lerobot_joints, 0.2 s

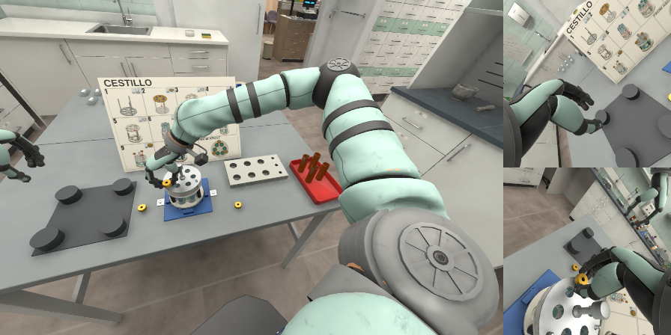R joints 104 63 -96 107 119 -40 -2, 495 -80 115, 0 0 -100, 34 94 0, 17, tips 13 24 105, 21 54 105, 6 54 105. L joints 119 62 -104 98 103 -54 60, 588 136 202, 0 0 -100, -94 34 0, 28, tips 13 -19 105, 20 -59 106, 5 -60 106. Torso joints 222. Base. Camera 141 -52 497, 52 -47 -71, -60 -79 9
{"right_j1.pos": 103.8, "right_j2.pos": 62.8, "right_j3.pos": -96.2, "right_j4.pos": 107.2, "right_j5.pos": 118.9, "right_j6.pos": -40.4, "right_j7.pos": -2.0, "right_grip.pos": 21, "right_thumb_x.pos": 12.6, "right_thumb_y.pos": 24.4, "right_thumb_z.pos": 104.6, "right_index_x.pos": 20.5, "right_index_y.pos": 54.5, "right_index_z.pos": 105.5, "right_middle_x.pos": 5.6, "right_middle_y.pos": 54.0, "right_middle_z.pos": 105.0, "left_j1.pos": 119.5, "left_j2.pos": 62.5, "left_j3.pos": -104.0, "left_j4.pos": 97.9, "left_j5.pos": 103.3, "left_j6.pos": -53.8, "left_j7.pos": 59.7, "left_grip.pos": 34, "left_thumb_x.pos": 12.9, "left_thumb_y.pos": -19.0, "left_thumb_z.pos": 104.6, "left_index_x.pos": 19.7, "left_index_y.pos": -59.1, "left_index_z.pos": 105.6, "left_middle_x.pos": 5.3, "left_middle_y.pos": -59.6, "left_middle_z.pos": 105.5, "t1.pos": 222.2, "forward.pos": 0.0, "left.pos": 0.0, "turn_left.pos": 0.0}

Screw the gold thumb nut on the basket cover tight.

{"right_j1.pos": 105.2, "right_j2.pos": 62.8, "right_j3.pos": -97.8, "right_j4.pos": 108.1, "right_j5.pos": 115.9, "right_j6.pos": -38.9, "right_j7.pos": 2.5, "right_grip.pos": 3, "right_thumb_x.pos": 13.1, "right_thumb_y.pos": 28.3, "right_thumb_z.pos": 103.6, "right_index_x.pos": 20.3, "right_index_y.pos": 52.4, "right_index_z.pos": 105.1, "right_middle_x.pos": 5.5, "right_middle_y.pos": 54.0, "right_middle_z.pos": 104.5, "left_j1.pos": 119.5, "left_j2.pos": 62.5, "left_j3.pos": -104.1, "left_j4.pos": 97.9, "left_j5.pos": 103.3, "left_j6.pos": -53.8, "left_j7.pos": 59.8, "left_grip.pos": 34, "left_thumb_x.pos": 13.1, "left_thumb_y.pos": -18.5, "left_thumb_z.pos": 104.6, "left_index_x.pos": 19.7, "left_index_y.pos": -59.2, "left_index_z.pos": 105.5, "left_middle_x.pos": 5.3, "left_middle_y.pos": -59.6, "left_middle_z.pos": 105.5, "t1.pos": 222.2, "forward.pos": 0.0, "left.pos": 0.0, "turn_left.pos": 0.0}
